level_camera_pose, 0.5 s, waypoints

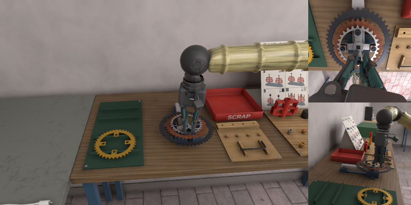R 114 463 575, 0 100 0, 97 0 -22, 15. Camera 558, -1 55 84, 100 2 0
R528616394500600500597500478015

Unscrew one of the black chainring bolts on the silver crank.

R531616392500600500530500404015
